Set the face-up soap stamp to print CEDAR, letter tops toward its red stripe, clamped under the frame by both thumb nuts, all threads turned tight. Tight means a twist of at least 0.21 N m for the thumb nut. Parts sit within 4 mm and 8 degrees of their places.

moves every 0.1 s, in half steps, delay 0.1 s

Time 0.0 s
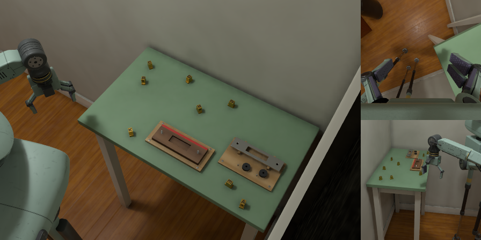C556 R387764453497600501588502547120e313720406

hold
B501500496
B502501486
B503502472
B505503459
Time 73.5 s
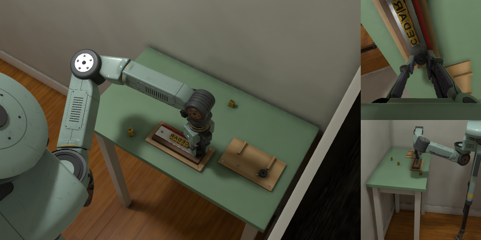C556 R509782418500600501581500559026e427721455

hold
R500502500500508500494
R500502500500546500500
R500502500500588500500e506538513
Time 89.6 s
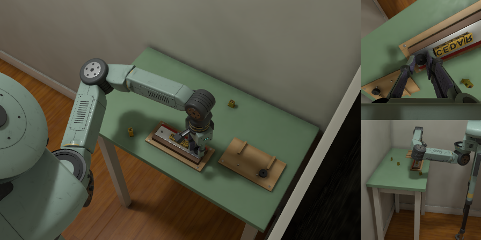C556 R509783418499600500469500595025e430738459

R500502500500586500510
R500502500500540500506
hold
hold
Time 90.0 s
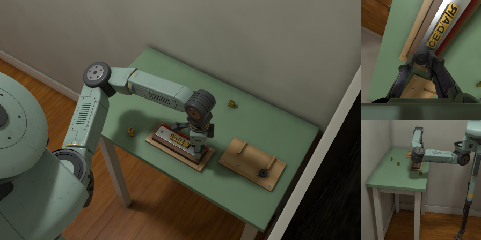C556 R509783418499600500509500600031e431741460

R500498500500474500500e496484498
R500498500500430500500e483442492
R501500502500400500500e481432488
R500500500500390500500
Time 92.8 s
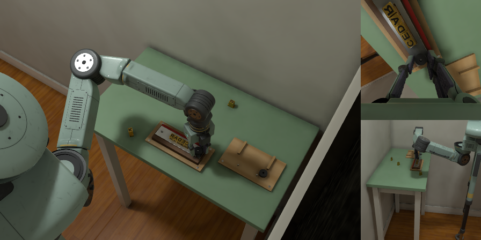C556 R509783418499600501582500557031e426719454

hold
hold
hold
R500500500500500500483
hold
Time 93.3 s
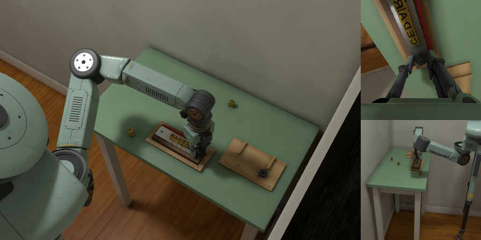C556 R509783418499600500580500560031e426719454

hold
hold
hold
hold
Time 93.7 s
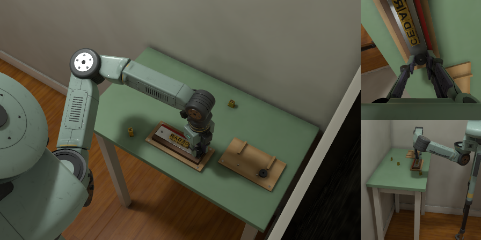C556 R509783418499600500580500561025e426719454

R500500500500524500500
R500500500500568500500
R500500500500598500500
R500500500500606500500
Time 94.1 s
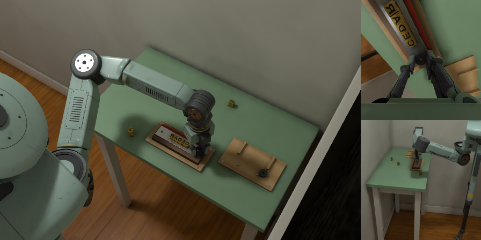C556 R509783418500600500595500531025e427724456

R500500500500606500500
R500500500500606500500e507542512
R500500500500606500500
R500500500500608500500
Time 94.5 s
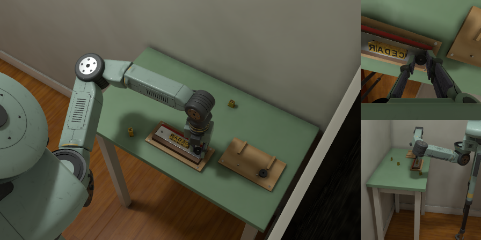C556 R509783418500600501588500452025e429732458

R500500500500606500500
R500500500500606500500
R500500500500606500500e500502500
R500500500500606500500
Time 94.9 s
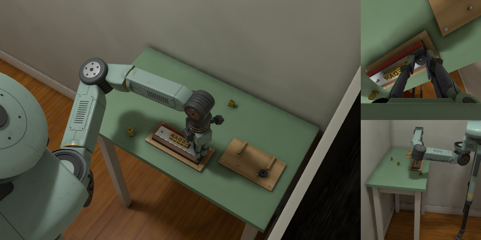C556 R509783419500600500525500403025e429736459

R500500500500606500500e504514502
R500500500500606500500e497494499
R500500500500608500500
R500500500500608500500e503508501
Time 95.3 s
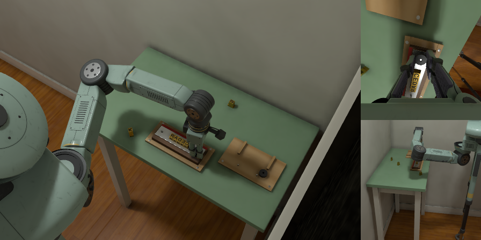C556 R509783419501600500447500415025e429737459

R500500500500606500500e499490498
R500500500500606500500
R500500500500596500500e503508501
R500500500500584500500e498486497
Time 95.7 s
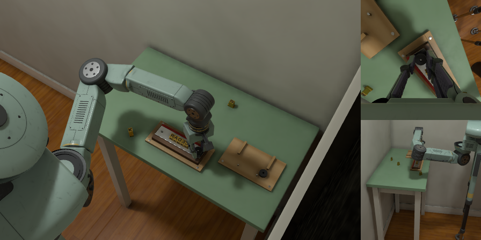C556 R509783419500600500402500480025e429738459

R500500500500572500500
R500500500500568500500
R500500500500554500500
R500500500500526500500
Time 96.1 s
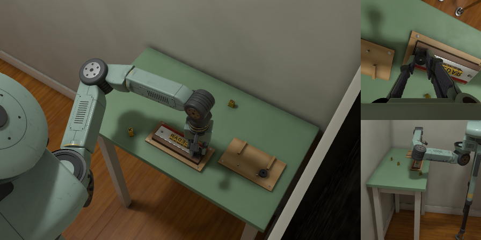C556 R509783418500600499404500528025e429737459

hold
R500500500500502500500
hold
R500500500500510500500
R500500500500526500500
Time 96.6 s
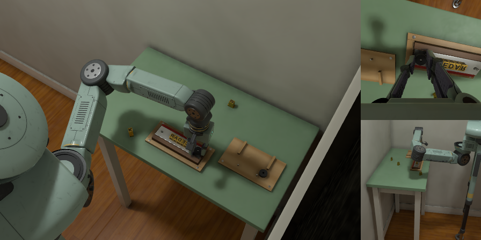C556 R509783418500600499408500538025e430738459

R500500500500538500500e499490498
R500500500500540500500e494470494
R500500500500532500500
hold
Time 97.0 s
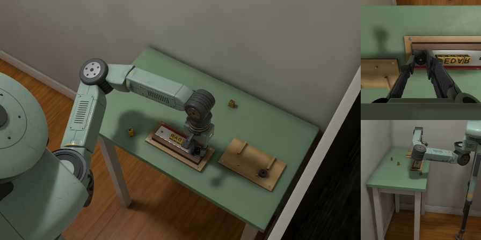C556 R509783418500600499420500560025e429735459

hold
R500500500500500500500
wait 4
R500500500500500500510
R500500500500500500507
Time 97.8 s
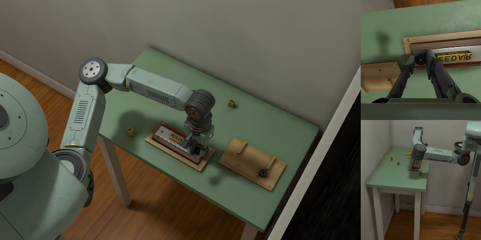C556 R509783418500600499423500563025e429735459

hold
hold
R500498500
R502480499
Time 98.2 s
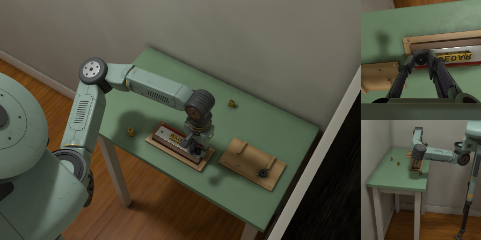C556 R509783418500600499423500563032e429735459

R506456498501496497508
R524444492505472485500
R545448486510440468500
R561464480506420454500
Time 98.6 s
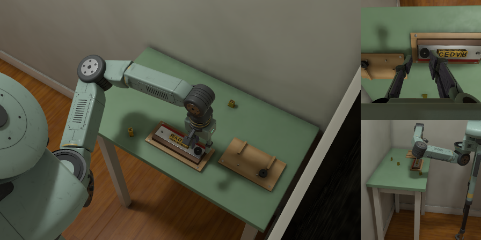C556 R513774417507600502414505551040e429731458

R569484478497412447500
R569496478486408455500
R568500476472406463500
R563500477464408473500
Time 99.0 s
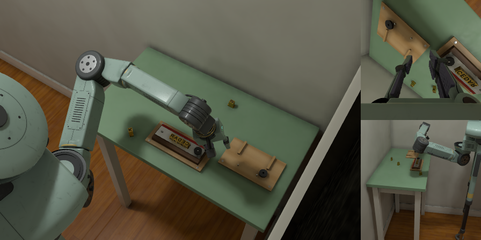C556 R529771412536592514411539477040e432722454

R562500478458406479500
R563500479456406483500e554504487
R564500478455406486500e558512487
R562502478457408496500e576530483
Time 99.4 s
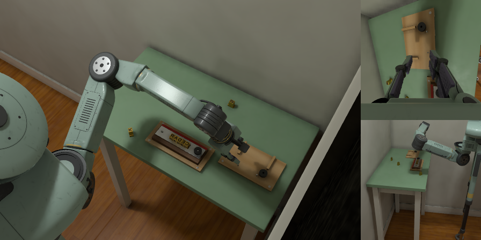C556 R543770407540591511457529415040e445723451

R559502477457410511500e591528471
R561506476463412528500e608508446
R562510475470414543500
R555526475478428540500
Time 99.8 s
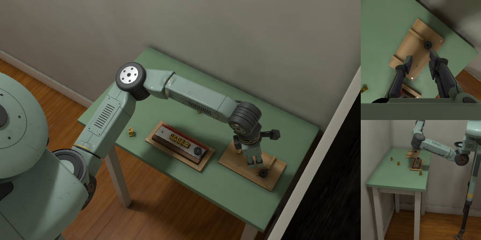C556 R557772402514599504521501402040e469726439

R542546481489450528500e573514440
R525548491495470515500e541510464
R511534498e512510493
R501518502
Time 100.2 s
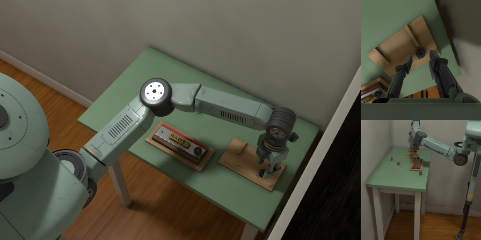C556 R563780399499600500545500410040e479728431

R500510500
hold
hold
hold
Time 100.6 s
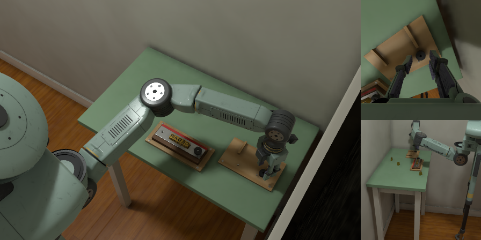C556 R563782399500600500544500410040e479729431

R500518500500500500496
R500534500498502501492
R500534500
R500524500
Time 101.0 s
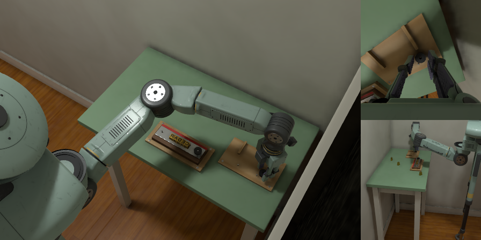C556 R563787399500600500543500410032e479731432

R500512500
hold
hold
R500500500500500500490
hold
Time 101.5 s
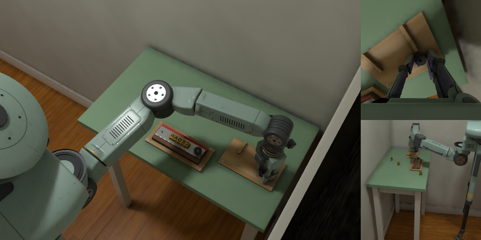C556 R563789399500600500543500410032e479733433

hold
hold
R500498500500500500493
hold
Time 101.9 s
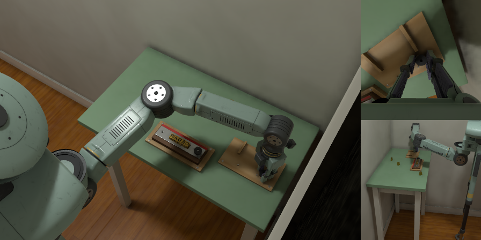C556 R563789399500600500543500410026e479733433

R500500500
hold
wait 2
R500474500
R495448503500496500500
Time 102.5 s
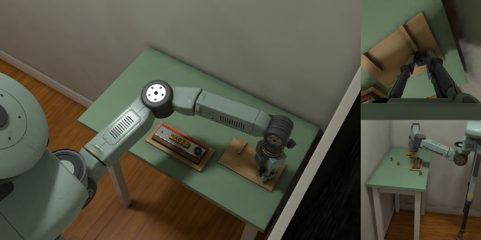C556 R563789399500600500543500410025e479733433

R468438513500480500500
R439444527500462500500
R419468537500446500500
R409490543499436503500
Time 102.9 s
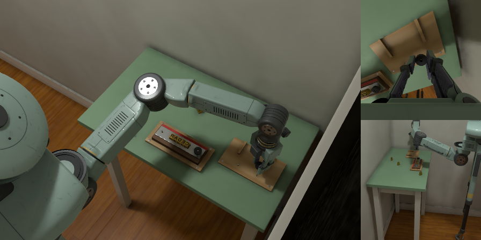C556 R556777402501600500557500418025e472726436

R405500544499430503500e410486552
R403502545499424503500e410504552
R406500543498422501500e409500543
R406500543498420501500e404492535
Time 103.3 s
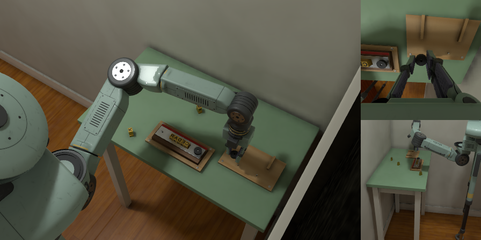C556 R536776412501600500590499457025e453722448

R406500543499420503500e407508533
R406502543499420503500e406508526
R409502543499424503500
R405500544499424503500
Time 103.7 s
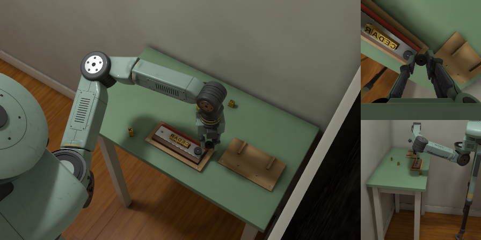C556 R513776422501600500597499523025e425721455

R403500542498430501500
R403502545498438501500
R407502544498452501500e393500487
R417506538499468503500e409508487
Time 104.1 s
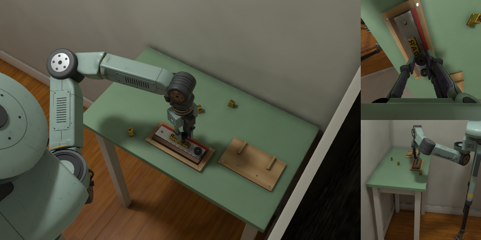C556 R494776430501600500577499563025e406719454

R445514525499484503500
R472518513
R489514505
R496508500
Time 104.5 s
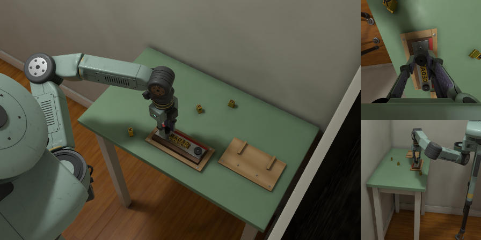C556 R481779436500600499567500574025e392721452

hold
hold
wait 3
R499500503
R494500506
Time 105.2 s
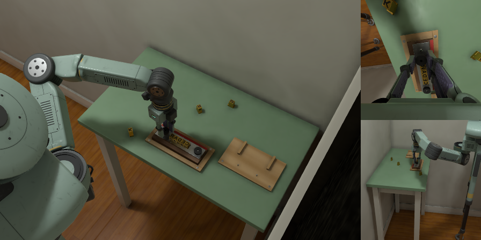C556 R481779436500600500567500574025e392721452

R493500507
R491500508
R491502508
R493502507
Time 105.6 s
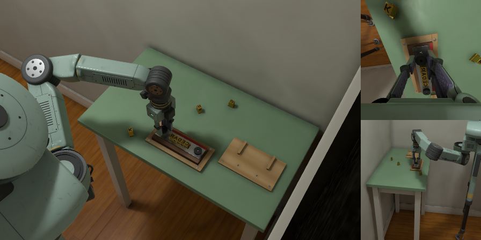C556 R479779438500600500567500574025e390721451

R493502507
R494502506
R495504503
R498508501
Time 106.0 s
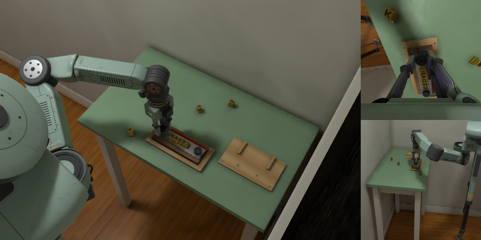C556 R478780439500600500567500574025e388722451

R500508500
R500508500
R500508500
R500510500
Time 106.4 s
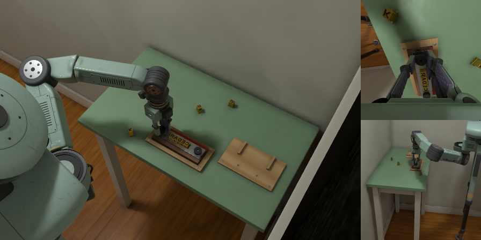C556 R478782439500600500567500574025e388723451

R500508500
hold
R500500500
hold
hold
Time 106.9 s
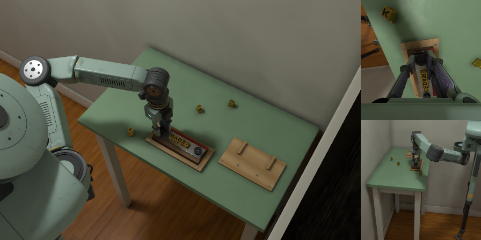C556 R478782439500600500567500574025e388723451

hold
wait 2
R501500502502544499500
R501500502502590499500
R501500502500606500500
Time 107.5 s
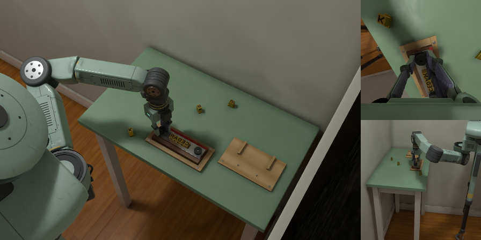C556 R478782439500600500582500557025e388725452

R500500500500608500500e506548517
R500500500500608500500
R500500500500608500500
R500500500500608500500e501506502
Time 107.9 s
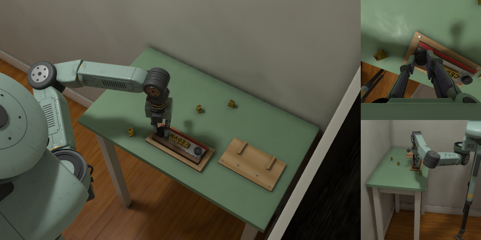C556 R478783439500600500598500478025e390734455

R500500500500608500500
R500500500500606500500e499496498
R500500500498606501500e500498500
R500500500500608500500e497498499
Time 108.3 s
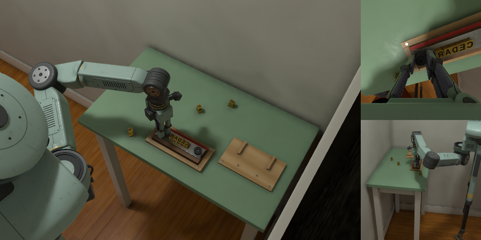C556 R478783439500600500541500409025e390736456

R498500501500608500500e497498499
R498500501500606500500e503504501
R498500501500608500500e499498498
R498500501500606500500
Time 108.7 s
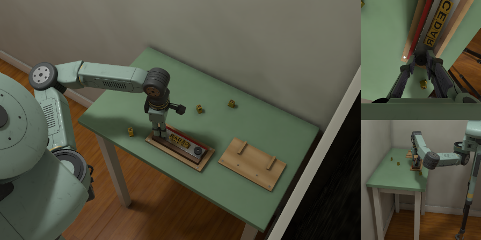C556 R478783439500600500462500408025e390736456

R498500501501608502500e497494499
R498500501501608502500e500496500
R498500501501610502500e500496500
R497500502500608500500e499498498
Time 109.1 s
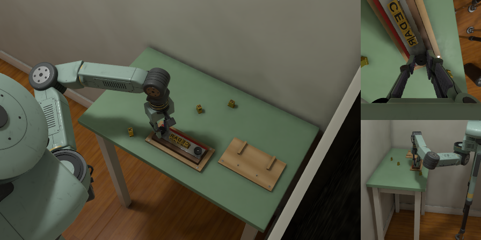C556 R478783439500600500406500466025e390736456

R497500502500608500500e500504500
R498500504503606501500e499496498
R498502504503608501500e500502500
R498502504500606500500e499496498
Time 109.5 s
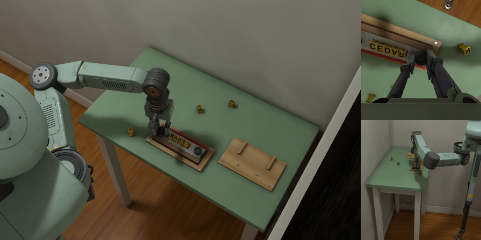C556 R478783439500600500407500536025e390736456

R498502504500606500500e497500499
R499502503502608499500
R499502503503602501510
R499502503501560502506
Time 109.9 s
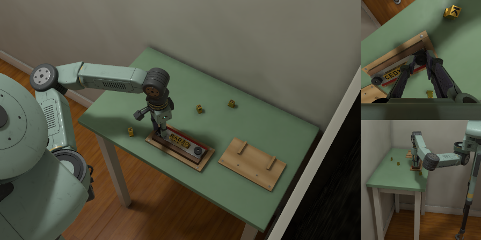C556 R478783439500600500462501593025e390738456

R499500503500522500500
hold
R500500500500492500500
R500502500500454500500
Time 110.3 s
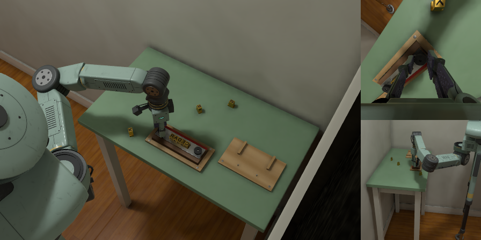C556 R478783440500600500477500597031e391741457

R500500500500412500500
R500498500500394500500
R500498500500390500500e493452485
R500500500500390500500
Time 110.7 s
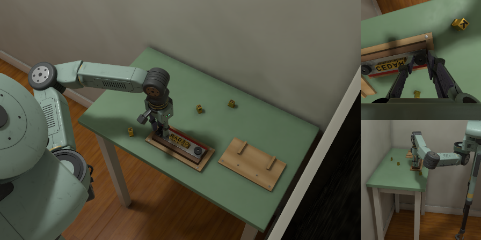C556 R478783439500600500424500565031e390736456

R500500500500390500500
R500500500500392500500
R500498500500390500500e496474490
R500498500500388500500e497488495
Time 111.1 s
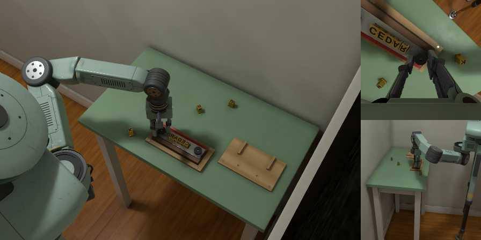C556 R478783440499600500401500486031e389726452

R500500500500392500500e496502500
R500500500500392500500e497500499
R500500500500390500500e500500500
R500500500500390500500e499496498
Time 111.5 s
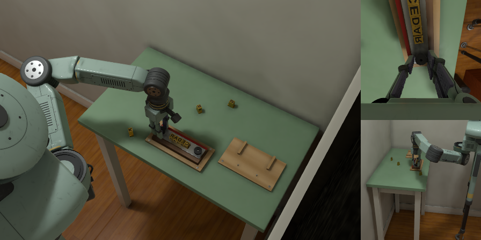C556 R478783439500600500452500412031e388724452

R500500500500390500500e498502501
R500500500500390500500e499498498
R500500500500392500500e500500500
R500500500500392500500e500500500
